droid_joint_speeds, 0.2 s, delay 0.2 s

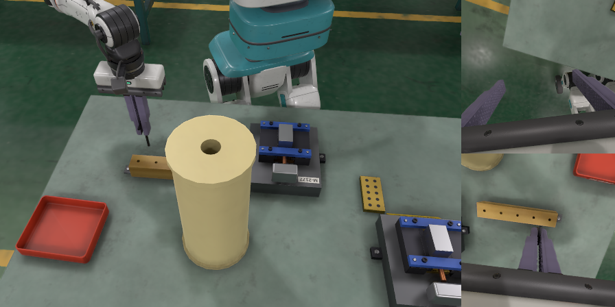R joints 92 98 -83 119 94 -98 47, 307 -459 156, -1 1 -100, -43 -90 0, 4. L joints -20 124 33 103 123 -91 29, 398 363 293, 0 0 -100, 0 -100 0, 128. Torso joints 288. Base. Camera 952 -484 790, -61 22 -76, 34 94 0

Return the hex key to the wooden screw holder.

[-0.14, 0.05, -0.14, -0.05, -0.10, 0.26, -0.11, 1.00, 0.00, 0.00, 0.00, 0.01, 0.00, 0.00, 0.01, 0.00, 0.000, 0.000, 0.000, 0.00]
